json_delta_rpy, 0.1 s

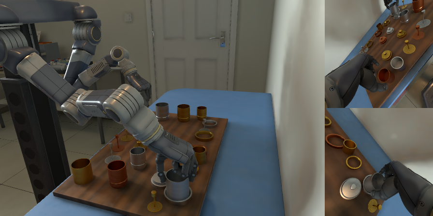R 657 -281 73, 0 0 -100, 94 34 0, 36, tips 15 10 124, 15 80 125, 6 44 68, -10 41 61, -22 40 55. L 368 112 95, 0 0 -100, -94 34 0, 43, tips 15 -7 125, 15 -86 125, 6 -44 74, -10 -40 67, -21 -39 60. Base. Camera 815 -764 458, -34 87 -36, 94 35 -5

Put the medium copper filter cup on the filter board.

{"right": {"position": {"x": 0.6, "y": 0.4, "z": -0.8}, "grip": 0.22}, "left": {"grip": 0.44}}
